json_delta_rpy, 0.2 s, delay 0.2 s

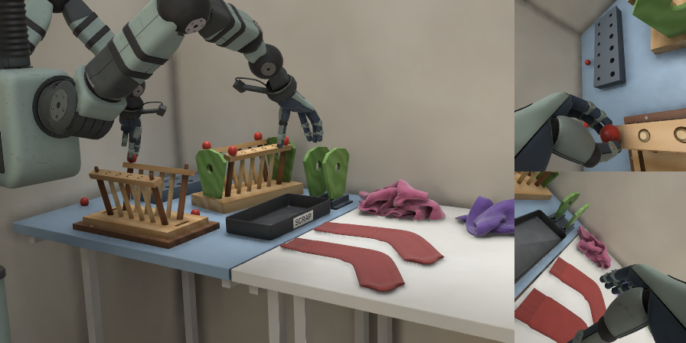R 503 -358 252, -1 0 -100, 100 0 -1, 81, tips 13 -10 103, 18 89 104, 3 90 105, -11 90 102. L 436 172 170, -26 -4 -97, -62 -76 20, 18, tips 13 -22 104, 20 -52 105, 5 -52 105, -8 -36 47. Base. Camera -658 -1449 531, 67 71 -21, 72 -70 -4

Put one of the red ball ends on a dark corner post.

{"left": {"grip": 0.25, "thumb": {"thumb_x": 0.0, "thumb_y": 1.5, "thumb_z": 0.0}, "index": {"index_x": 0.0, "index_y": -1.0, "index_z": 0.0}, "middle": {"middle_x": 0.0, "middle_y": -1.0, "middle_z": 0.0}}}
